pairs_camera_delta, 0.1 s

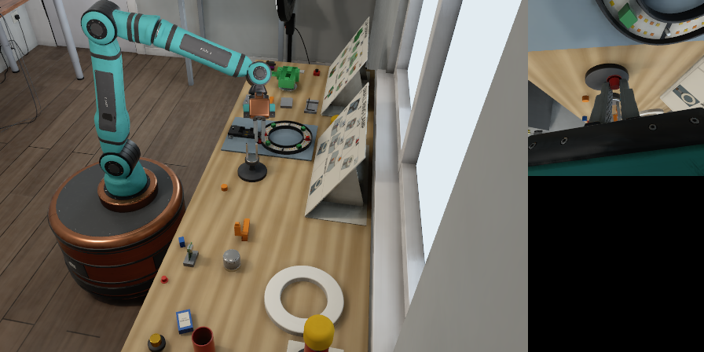R -15 -134 1604, 2 99 11, 100 -2 2, 13. Camera 1029, 0 -76 -65

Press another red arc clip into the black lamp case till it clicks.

position x=+56 y=-1 z=+24 rotation rx=+0.5 ry=+6.1 rz=+5.1 grip=-13
